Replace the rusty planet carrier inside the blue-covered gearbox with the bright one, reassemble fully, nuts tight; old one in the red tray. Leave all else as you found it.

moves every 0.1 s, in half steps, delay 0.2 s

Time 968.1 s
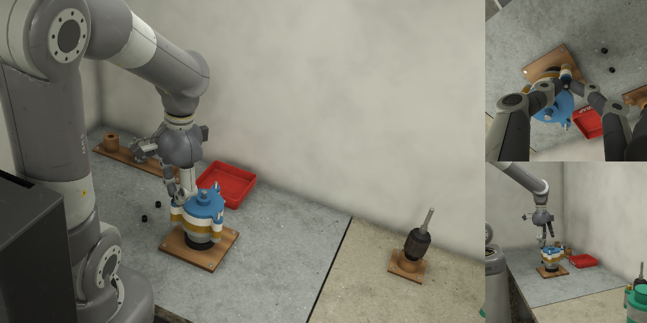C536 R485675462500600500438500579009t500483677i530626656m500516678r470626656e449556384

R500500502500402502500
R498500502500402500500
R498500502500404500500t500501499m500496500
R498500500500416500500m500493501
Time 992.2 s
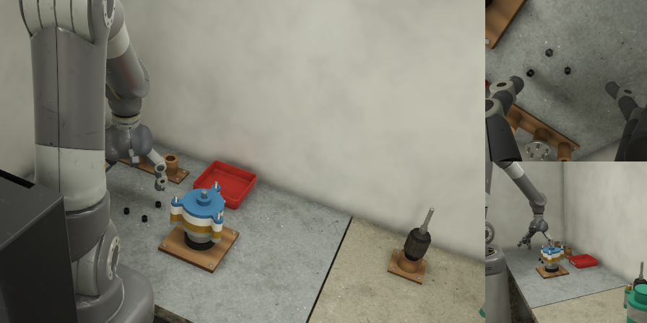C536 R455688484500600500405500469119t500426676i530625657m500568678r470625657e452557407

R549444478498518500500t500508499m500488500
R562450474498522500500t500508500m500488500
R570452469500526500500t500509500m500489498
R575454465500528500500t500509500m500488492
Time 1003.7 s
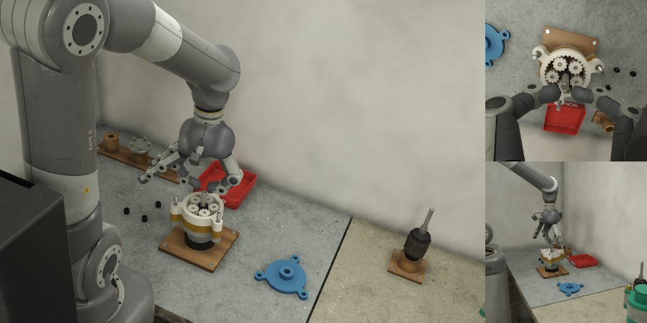C536 R499672464501600499403501525013t500481658i530625657m500517660r470625657e453556390

hold
hold
hold
Rt500505500m500495500
hold
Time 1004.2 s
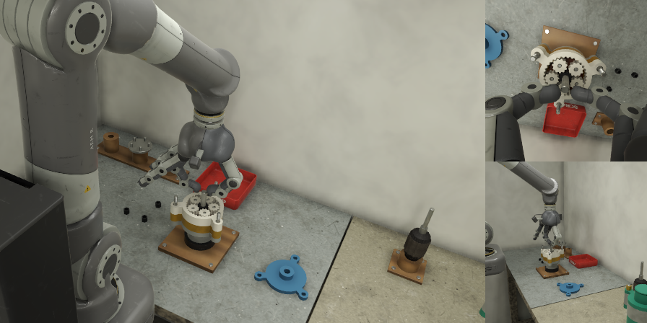C536 R499674464501600499403502525013t500481658i530625657m500517660r470625657e454556392

Rt500505500m500495500
Rt500504500m500495500
Rt500499500m500498500
Rt500501498i500498502m500495497r500498502
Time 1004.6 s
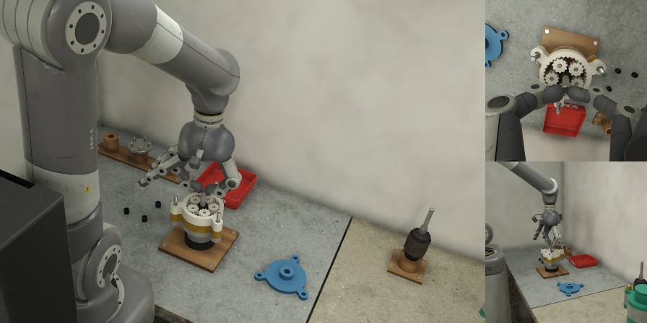C536 R499674464501600499403501525004t500485658i530625657m500513660r470625657e454556391

Rt500504496i500494505m500491494r500493506
Rt500507495i500493506m500488492
Ri500493506m500489493r500492506
Rt500508496i500492506m500488493r500492506
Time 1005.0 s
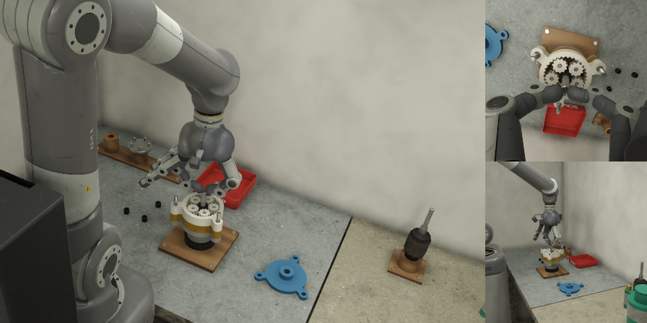C536 R499674464501600499403501525004t500484658i530622660m500511660r470621660e454556391

Ri500492506r500492506
Ri500492506r500492505
Ri500492505r500492505
R500492500i500492505r500492505
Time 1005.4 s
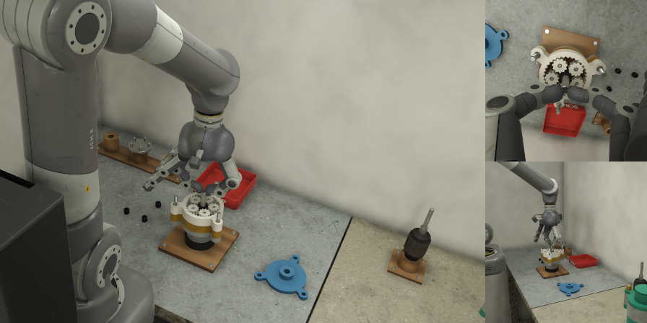C536 R499674464501600499403502525004t500484658i530613667m500512660r470612667e454556391

R500480500i500495503r500492505
R504466501i500495503r500492505
R510454501
R526452503
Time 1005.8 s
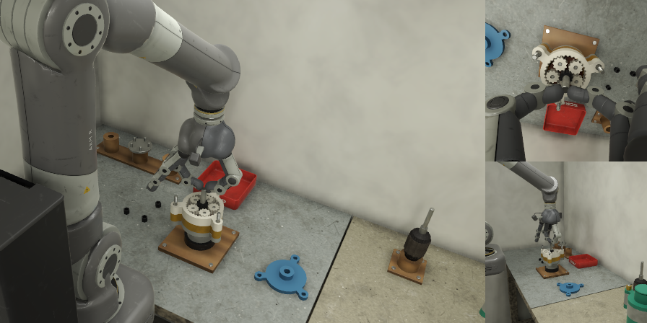C536 R499671464501600499403501525004t500484658i530605672m500512660r470603673e453556390

R549460510
R573486515
R594514520
R606532519500500498500
